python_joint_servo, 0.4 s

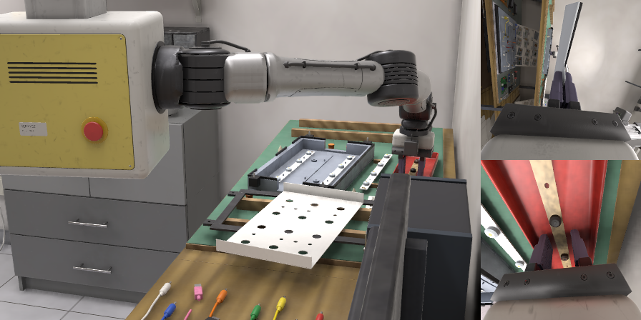R joints 83 71 -108 62 100 -68 3, 481 -662 31, -1 0 -100, -23 -97 0, 34. L joints 30 44 -30 75 143 -65 -3, 573 290 97, 27 -96 2, 0 2 100, 2. Torso joints 335. Base. Camera -1137 -469 586, 94 14 -31, 14 -99 -2
right.servo_j([1.443, 1.232, -1.877, 1.078, 1.746, -1.182, 0.052])
right.gripper.move(0.034)
left.servo_j([0.520, 0.776, -0.522, 1.311, 2.497, -1.130, -0.045])
left.gripper.move(0.002)
torso.move(0.335)
base.move(0.000, 0.000, 0.000)

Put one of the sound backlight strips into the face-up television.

right.servo_j([1.528, 1.252, -1.906, 1.145, 1.723, -1.228, 0.108])
left.servo_j([0.518, 0.769, -0.517, 1.301, 2.509, -1.138, -0.046])
left.gripper.move(0.000)
torso.move(0.337)
